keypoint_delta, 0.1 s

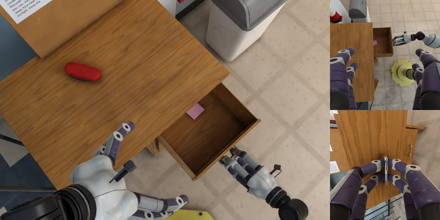R 294 1310 158, -59 43 68, 28 90 -32, 0, tips 30 -4 232, 29 6 232, -29 11 234, -29 -8 232. L -43 771 59, 48 81 34, 59 -1 -80, 202, tips 29 117 235, 29 -117 234, -29 -117 234, -29 117 234. Camera 1396, 0 96 27, 100 0 0

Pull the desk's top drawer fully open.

R535500461500500500500500500t500516491i500473485m500468483r500529485 L501500500498500500498499499
